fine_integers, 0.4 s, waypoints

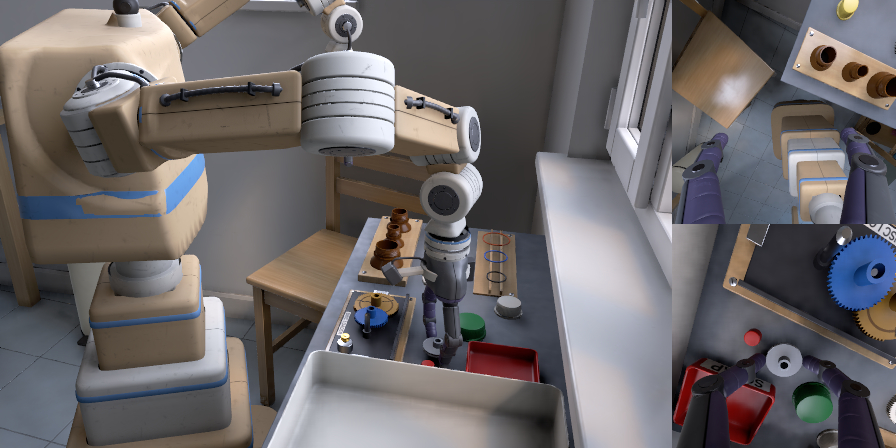R 438 -328 777, 0 0 -100, 2 100 0, 42, tips 0 -29 146, 0 29 147. L 387 135 923, 0 0 -100, 0 -100 0, 126, tips 0 75 146, 0 -74 147. Base. Camera 160 -1008 1311, 17 89 -43, 98 -19 0
43796,-32785,77743,279,31410,36,4176,0,-2934,14580,0,2902,14657,38657,13534,92250,-31396,-10,42,12610,0,7455,14602,0,-7402,14656,0,0,0

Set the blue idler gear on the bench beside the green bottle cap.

43796,-32785,79343,272,31410,33,5333,0,-3447,14585,0,3496,14663,38627,13599,92266,-31406,-10,24,12610,0,7456,14602,0,-7402,14656,-1,-25,6
